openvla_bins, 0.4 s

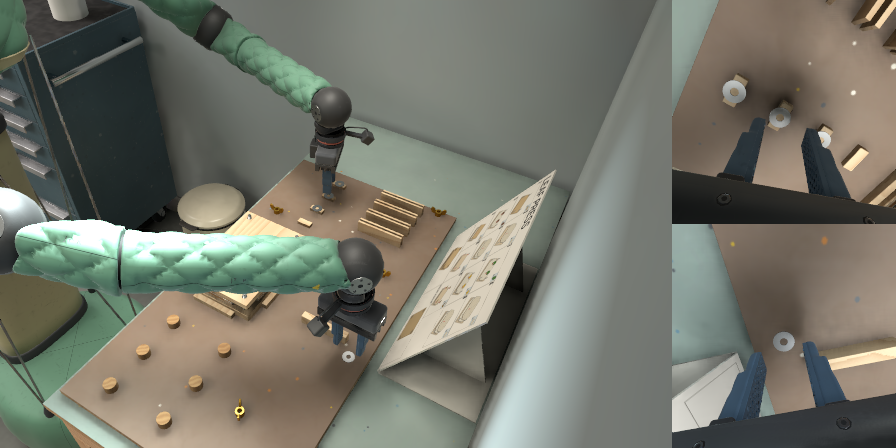R 24 216 976, -3 73 69, -87 -36 34, 36. L -17 -100 1298, -3 73 69, -19 67 -72, 36. Base. Camera 888, 3 -72 -69

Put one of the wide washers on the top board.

128 128 128 128 128 129 84 129 130 132 128 131 131 83 128 128 128
